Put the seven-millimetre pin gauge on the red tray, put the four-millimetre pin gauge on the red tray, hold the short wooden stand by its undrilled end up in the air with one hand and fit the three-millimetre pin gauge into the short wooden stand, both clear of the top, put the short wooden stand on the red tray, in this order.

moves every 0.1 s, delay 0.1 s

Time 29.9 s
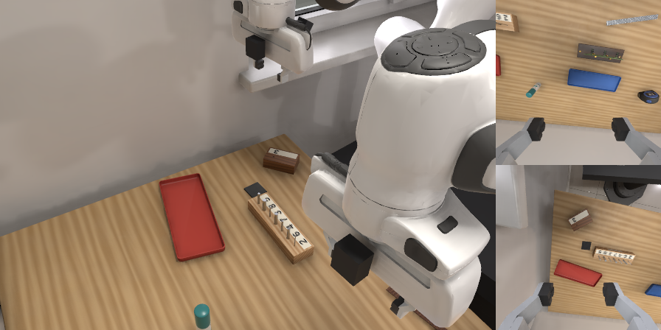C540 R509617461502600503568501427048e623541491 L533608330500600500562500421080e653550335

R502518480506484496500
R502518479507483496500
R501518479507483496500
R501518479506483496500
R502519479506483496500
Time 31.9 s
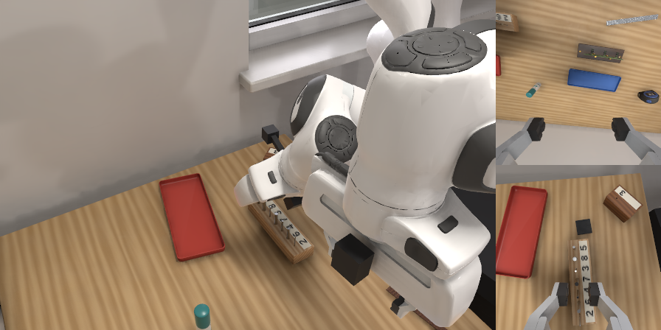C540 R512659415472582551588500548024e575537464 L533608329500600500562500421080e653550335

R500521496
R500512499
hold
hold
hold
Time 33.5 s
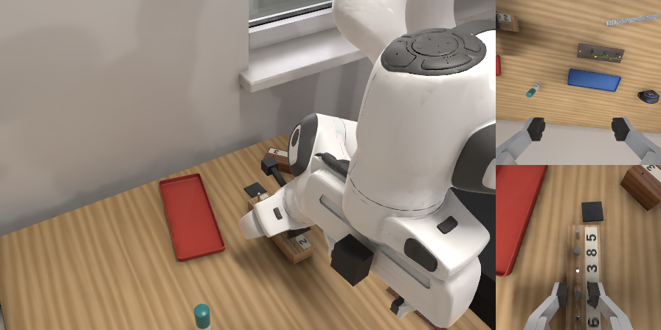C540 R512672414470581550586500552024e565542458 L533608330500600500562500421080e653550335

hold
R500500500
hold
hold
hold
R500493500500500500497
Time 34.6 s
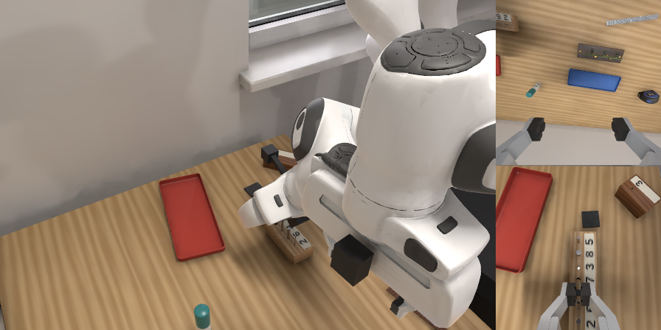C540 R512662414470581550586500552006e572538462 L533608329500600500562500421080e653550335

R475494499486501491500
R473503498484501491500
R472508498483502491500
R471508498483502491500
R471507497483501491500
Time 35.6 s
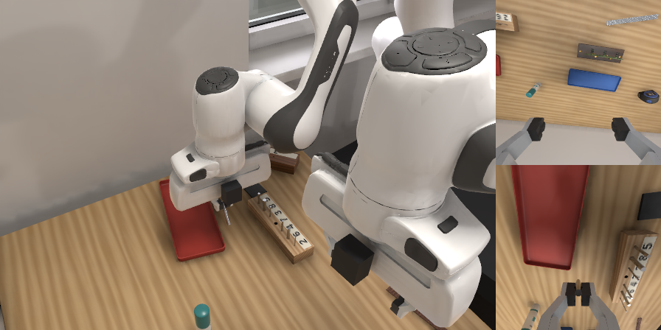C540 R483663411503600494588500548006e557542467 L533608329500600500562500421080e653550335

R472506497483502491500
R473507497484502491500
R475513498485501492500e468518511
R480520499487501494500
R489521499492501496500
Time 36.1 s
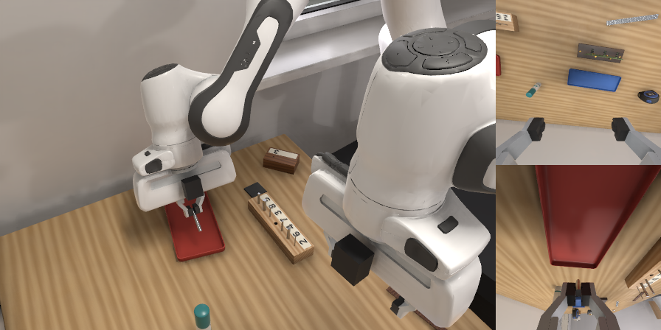C540 R468668409519592465589500546006e541551471 L533608329500600500562500421080e653550335

R496516499
R500509499
hold
R501500500
hold
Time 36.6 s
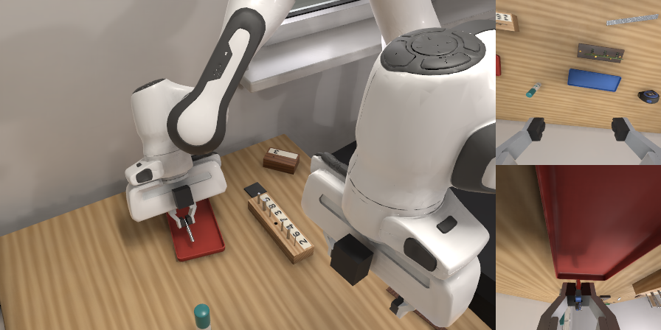C540 R466674409520590461589500546006e537554471 L533608330500600500562500421080e653550335

R500501500
R501504499
R502509497
R503512497
R502513498
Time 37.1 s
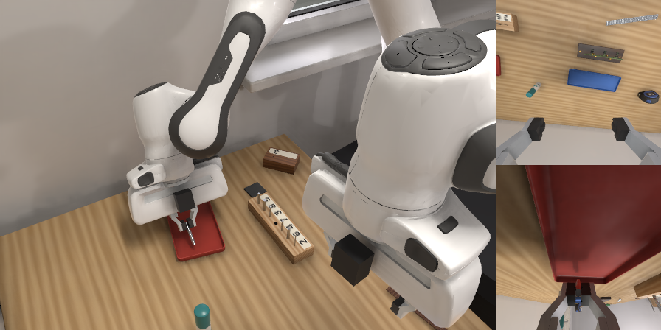C540 R467677408520590461589500546006e536555470 L533608329500600500562500421080e653550335

R500511500
R499509501
R499508502
R500507502
hold
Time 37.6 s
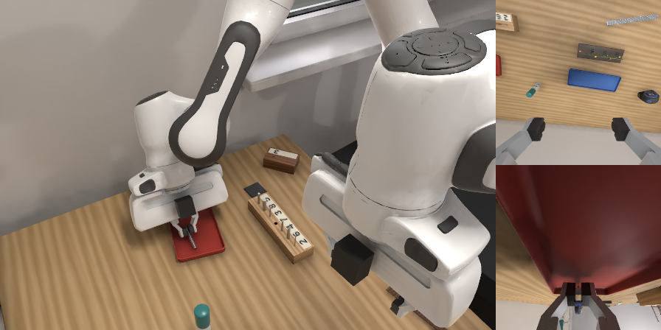C540 R467681409520590461589500546006e534558470 L533608329500600500562500421080e653550335

R500503501
hold
hold
R500500500500500500500
R500500500500500500505
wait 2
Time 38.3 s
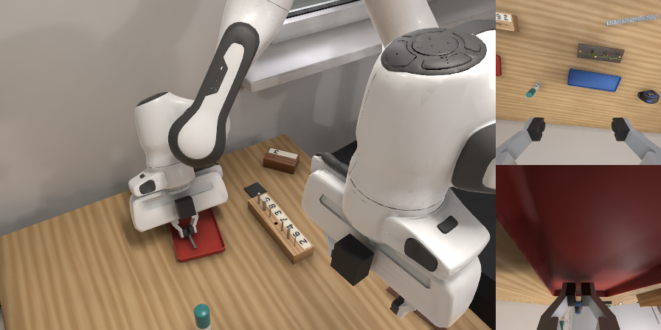C540 R467681409520590460589500546006e533558471 L533608329500600500562500421080e653550335

R500500500500500500510
hold
hold
hold
R500494500
R500486500501500501500
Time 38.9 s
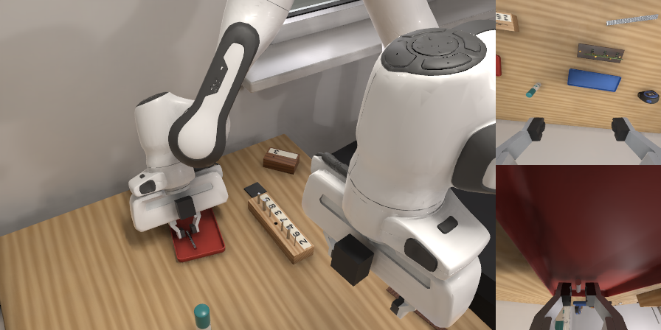C540 R467681409521589460589500546016e534557471 L533608330500600500562500421080e653550335

R500472500
R502462500501500500508
R509460501505500502500
R518467500510499505500
R526481498514498508500
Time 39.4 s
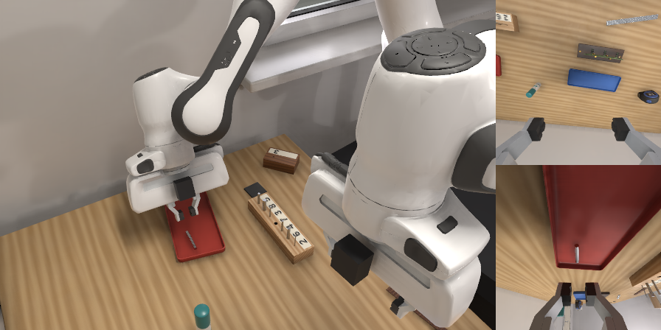C540 R468666409518591464589500545016e543549471 L533608330500600500562500421080e653550335

R528493500517498509500
R530499500518499508500
R530498499517499509500
R530498499517498509500
R530497500518498509500
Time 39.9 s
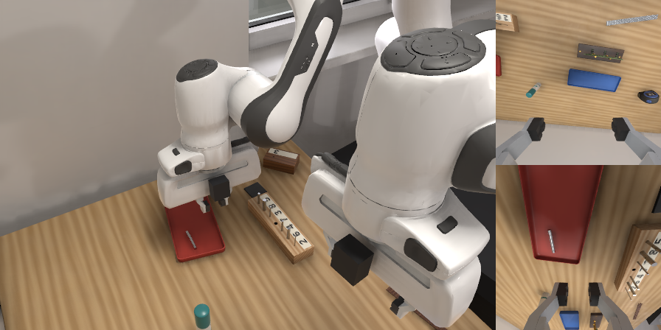C540 R485661409502600495588501547024e562540467 L533608330500600500562500421080e653550335

R530497500518499509500
R531498500517499509500
R530498499517498509500
R529497499517498509500
R529496499517499508500
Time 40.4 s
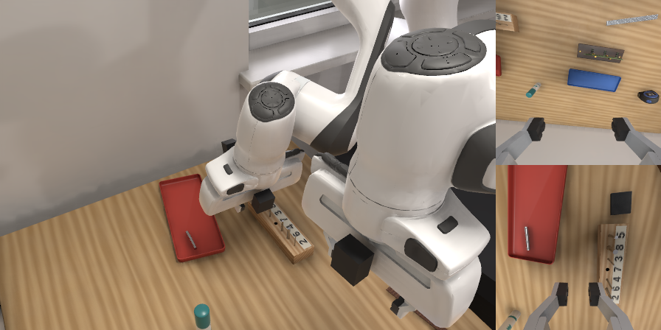C540 R501659409484595526587501550024e572538466 L533608329500600500562500421080e653550335

R530498499517499508500
R527505499516499508500
R522512499513499506500
R512516500508499503500
R505515500
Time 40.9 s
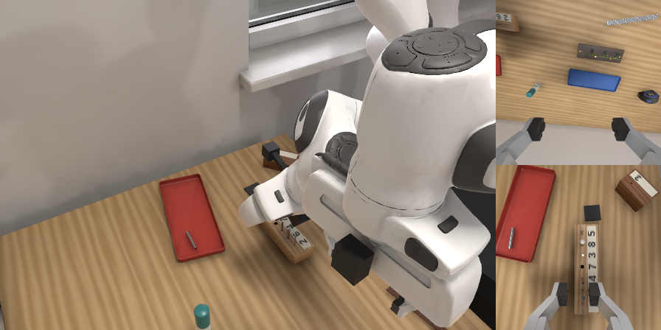C540 R514661409471583548586501551024e573538462 L533608330500600500562500421080e653550335

R502510500501500500500
hold
hold
hold
R499503500
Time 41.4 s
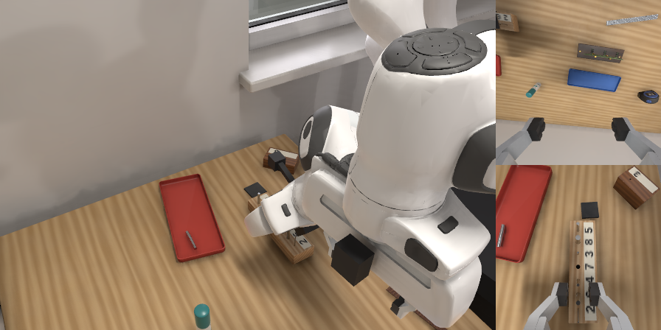C540 R515665409470581551586500551024e570540459 L533608329500600500562500421080e653550335

R500507500
R500513500
R500516500
R500514500
R500509500
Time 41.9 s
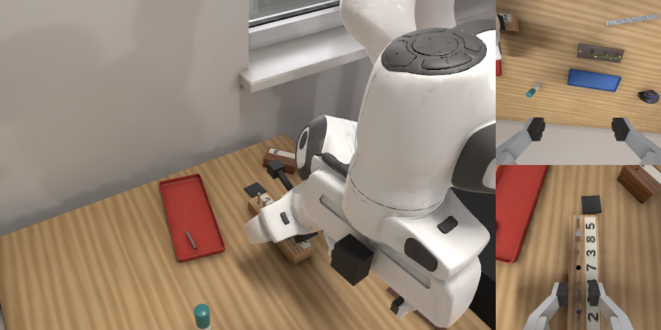C540 R515670409470581551586500551024e567541457 L533608330500600500562500421080e653550335

R500504500
hold
hold
R500500499500500500476
hold
hold
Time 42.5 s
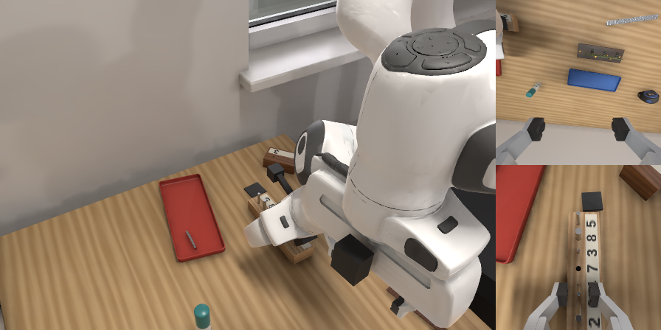C540 R515672409470581551586500551024e565542456 L533608329500600500562500421080e653550335

hold
hold
hold
hold
hold
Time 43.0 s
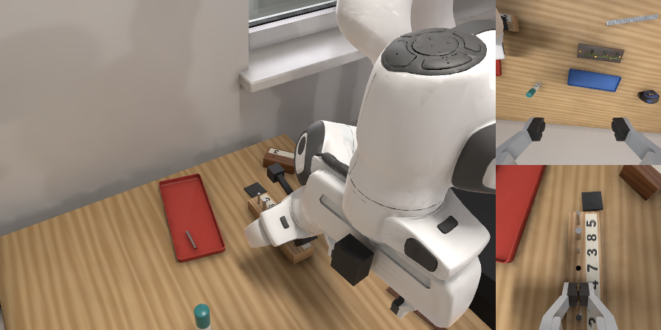C540 R515672409470581551586500551003e565542456 L533608330500600500562500421080e653550335

hold
hold
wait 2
R500493500
R500486500
R501475500
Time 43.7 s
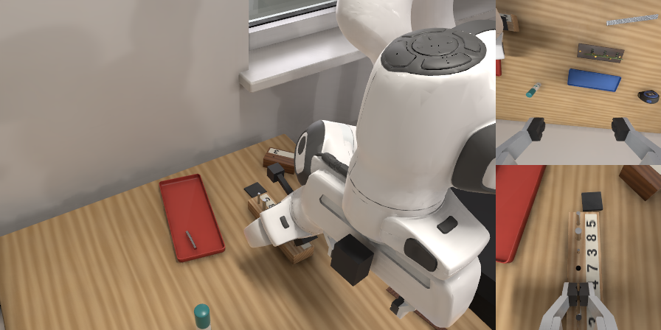C540 R515671409470581551586500551003e566542456 L533608329500600500562500421080e653550335

R499469501499500499500
R492472501494501497500
R483482502489501494500
R477494503486501492500
R475503502484501491500
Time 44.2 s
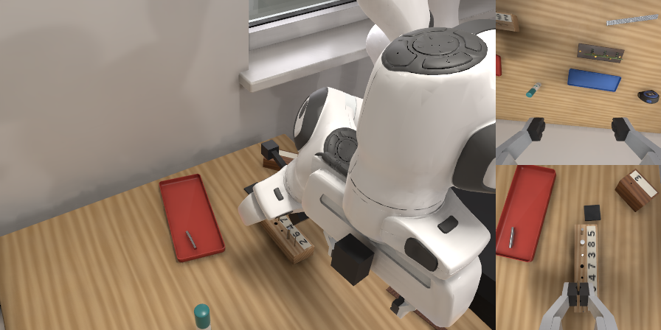C540 R512658409474586544586500551003e575537464 L533608329500600500562500421080e653550335

R475507502483501491500
R475508502482502491500
R475507502482502491500
R474508503483501491500
R475507503483501492500
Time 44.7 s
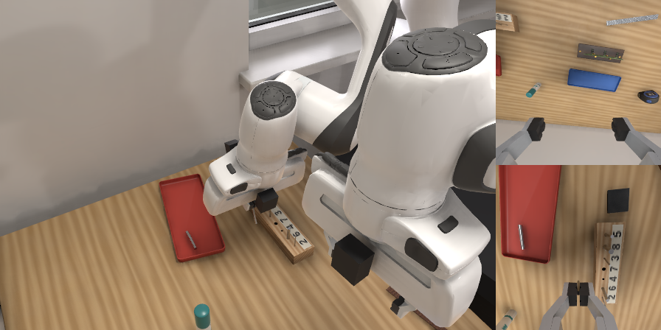C540 R497661410493599512587500549003e568538467 L533608329500600500562500421080e653550335

R475507502483502492500
R475507502483502491500
R475507502483501491500
R475506502483501491500
R476507502483502491500
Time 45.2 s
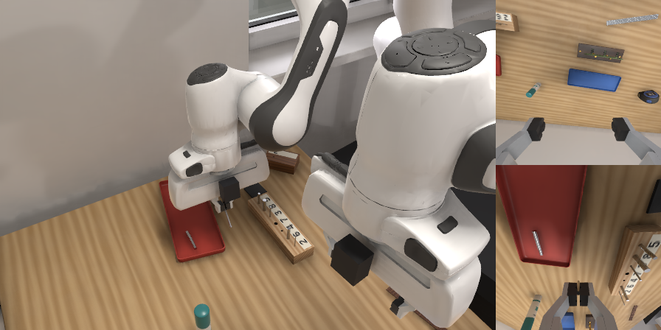C540 R483665411510598481588500547003e556543468 L533608330500600500562500421080e653550335

R478514502485502492500
R483520501488501494500
R491520501493500496500
R497516501
R500508500
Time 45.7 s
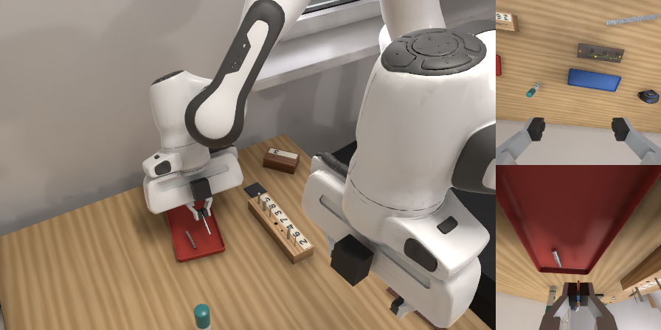C540 R474672412520590462589500546003e544549470 L533608330500600500562500421080e653550335

R500503499
hold
hold
R500504500
R500509500
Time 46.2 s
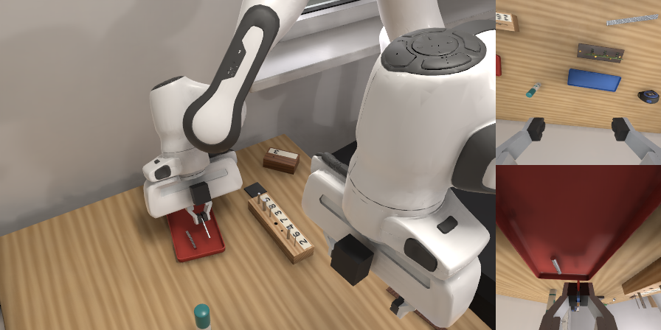C540 R474674412520590461589500546003e543550469 L533608329500600500562500421080e653550335

R500513500
R500513501e491506503
R500510502
R499508503
R499507503
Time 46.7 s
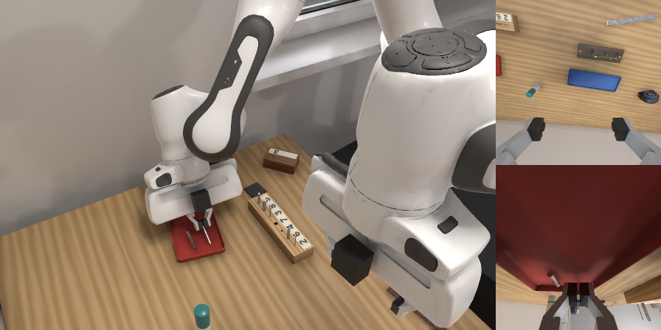C540 R474680412520590461589500546003e539553470 L533608330500600500562500421080e653550335

R499506502
hold
R500502501
hold
hold
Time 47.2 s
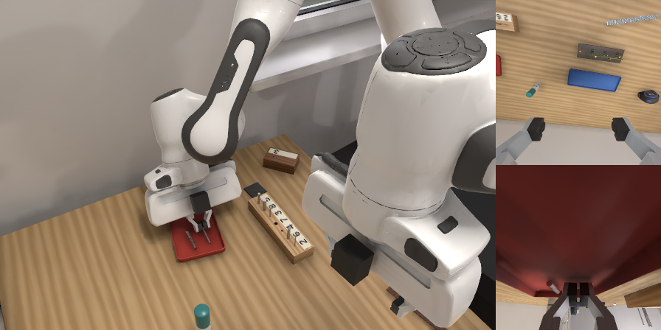C540 R474682413520590461589500546003e538554470 L533608330500600500562500421080e653550335

R500501501500500500513
hold
hold
hold
hold
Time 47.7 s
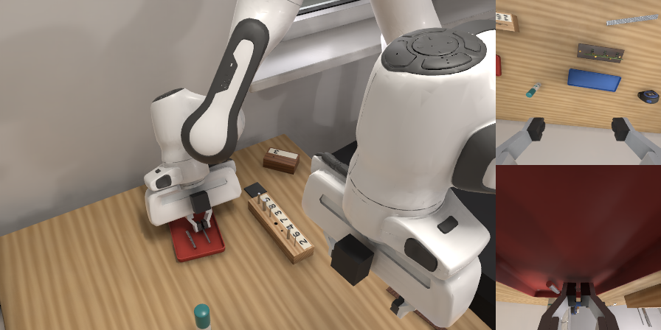C540 R474682413520590461589500546015e538554470 L533608329500600500562500421080e653550335

hold
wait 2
R501494500 L501503504500501501492
R501487500 L503506510500503502500
R500473499 L507511520499507504500
R501463500 L508515528499510507500
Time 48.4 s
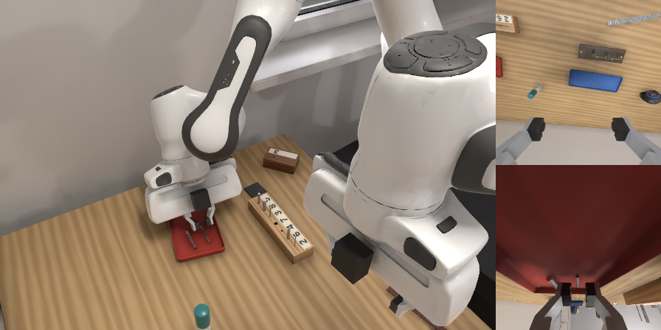C540 R474679413520590461589500546016e539552471 L533609331499600500560501420080e654549336

R511458501501500501500 L511520536499512508500
R524463503503499501500 L512522540498513509500
R539475504504497502500 L513524542498514510500
R547487506505497502500 L512524541499514510500
R552493505505497502500 L512524541499514509500
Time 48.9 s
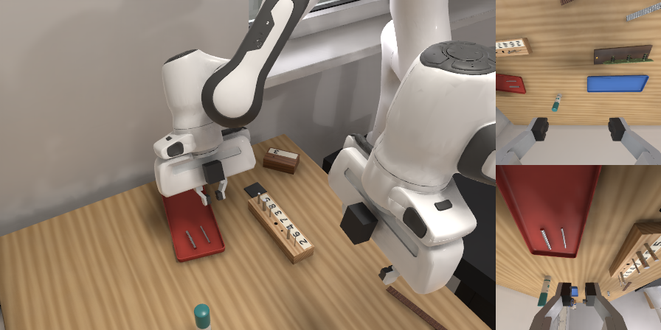C540 R483661414518592464588501547016e558541472 L539620350484599499540506409072e663543340

R550495505505497502500 L512524541499514509500
R545503505505497502500 L513524542499514510500
R536512504504498501500 L512523541499514510500
R520516503 L511522537499512508500
R507514501501499500500 L509518532499510507500
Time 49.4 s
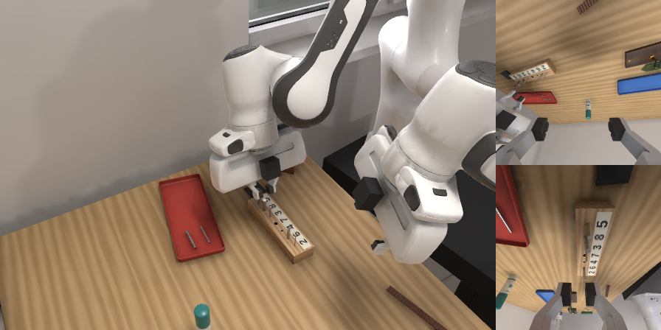C540 R508661417516595473586500551016e579535471 L545633373467594504513508401072e667542344

R501509500 L506512522499508505500
L504508514500505503500
L502503506
R500500500 L501502502500501500500
hold
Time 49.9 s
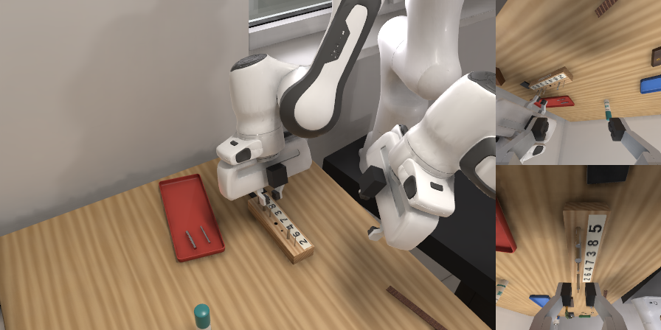C540 R510665418516595474586500552016e576536471 L548639384460591507500508400072e666542346

hold
R500505500
R500511500
R500518499
R501521499
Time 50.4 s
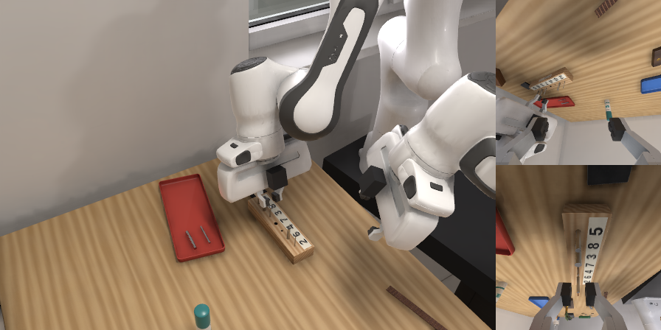C540 R510667418516595474586500552016e574536470 L548639384460591507500507400072e666542346

R500519499
R500513500
R500506500
hold
hold
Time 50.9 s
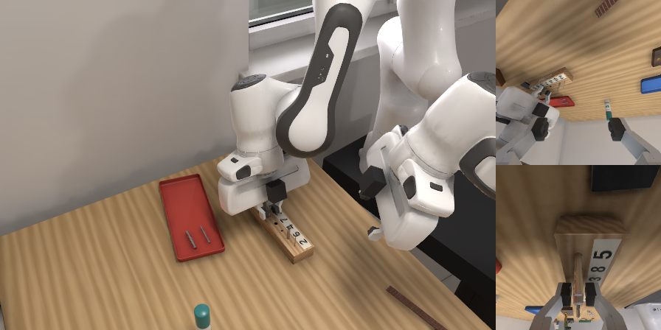C540 R510675417516595473586500552016e566539468 L548639384460591507500507400072e666542346

R500500500500500500484
hold
hold
hold
hold
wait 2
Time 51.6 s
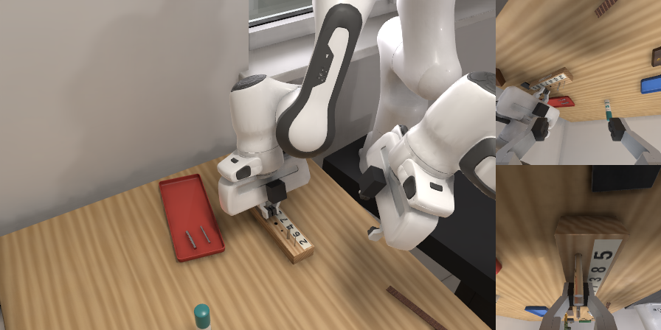C540 R510675417516595473586500552003e566539468 L548639384460591507500507400072e666542346

hold
R500494500 L498502505500500501500
R500487500 L496505513500501501500
R500477500 L493509525500503502500
R499469501 L489511534500504503500
R495461506498497499500 L488514542499505503500
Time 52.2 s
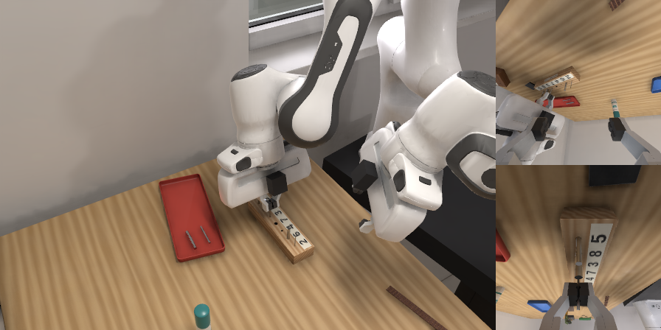C540 R510666417516595473586500552003e575536470 L545642394458590508496507400072e660546349

R490458513496493497500 L486515547499506504500
R485462520494489495500 L485516550500506505500
R481469525493487493500 L485517549500506505500
R480475526493486493500 L486516549500506504500
R482479524494488494500 L486516549500506504500
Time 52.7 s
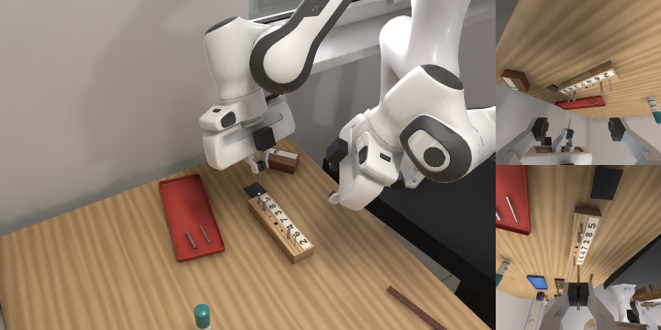C540 R503649426527591469575500566003e583535474 L538650417454588511486505401072e650554357

R488485517496491495500 L486516549500506505500
R492491511497495497500 L485517549499506505500
R496496505 L485516549500506505500
L486515549500506505500
L486516548500506505500
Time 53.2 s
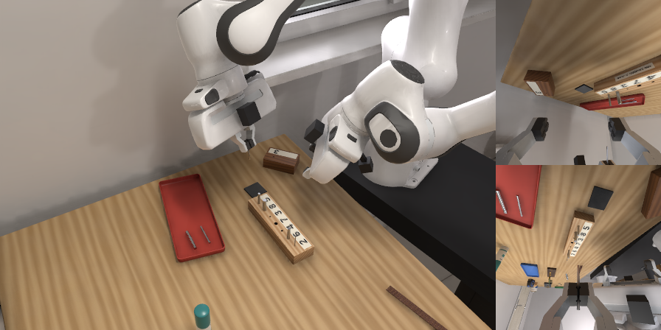C540 R498642433536587467567500574003e579535476 L529659446449584516474502404072e638575373

L486516548500506505500
L487518543500505505500
L489519535500504504500
L494518521
L497514508501501502500
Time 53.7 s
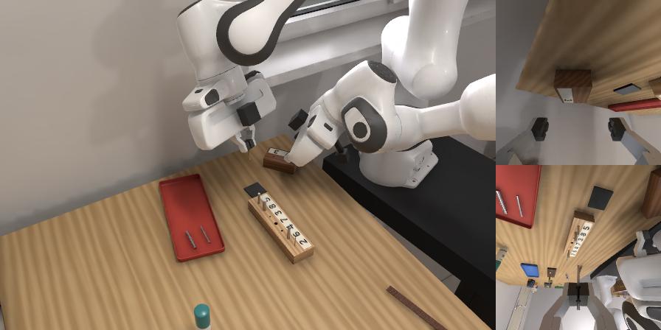C540 R498643433536587467567500574003e579535476 L523669466446582519466500406072e634597383

L498507501
R500500500500499500500
hold
hold
L500505500
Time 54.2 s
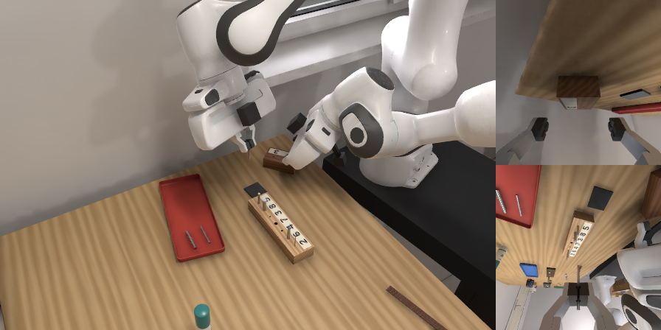C540 R498643433536587468567500575003e579535476 L523671467445581520465500406072e634599384

L501510500
L501517500
L501519500
L501518500
L501513500
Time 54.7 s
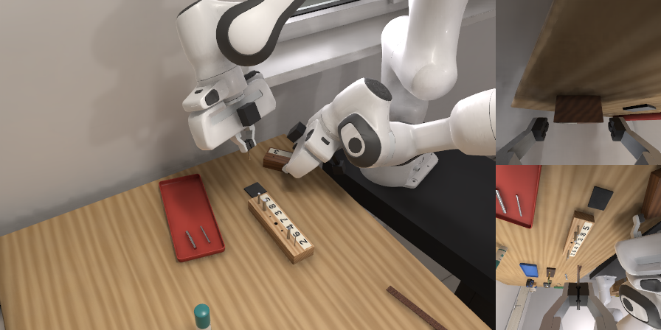C540 R498643433536587468567500575003e579535476 L523678466445581520465500406072e633603384

L500506499
L500502499
hold
L500500500500500500460
L500500500500500500460
L500500500500500500460
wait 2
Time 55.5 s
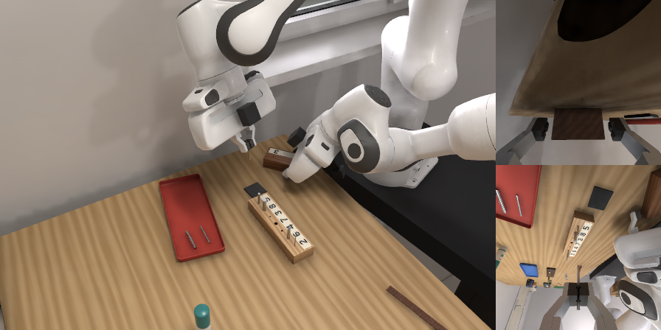C540 R498643433536587468567500575003e579535476 L523681466445581520465500406072e633605385

L500500500500500500460
L500500500500500500490
L500500500500500500490
L500500500500500500490
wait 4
L500495500
L500488500
L499476499
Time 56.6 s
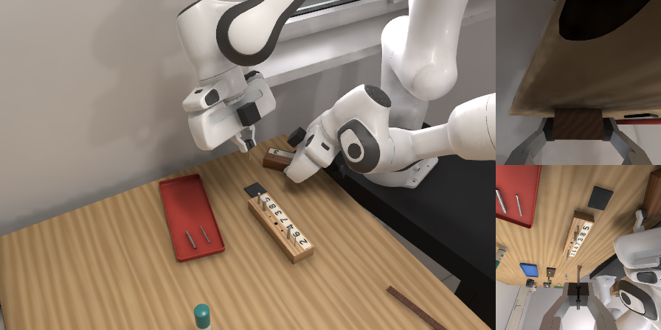C540 R498643433536587468567500575003e579535476 L523680466445581520465500406050e633603385

L499468496500501500500
L497466484500502500500
L495471470500503499500
L493479459500504499500
L493485455500505499500
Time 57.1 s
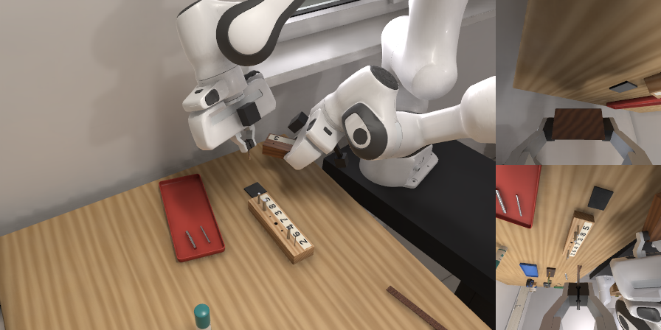C540 R498643433536587468567500575003e579535476 L522664457445580522462500407050e633587376

R501499500500499500500 L493489454500505499500
R502498500500497500500 L492490454500505499500
R504497501500493500500 L493491458500505499500
R506496501500490500500 L494492464500504500500
R509495501500488499500 L496494475500503500500
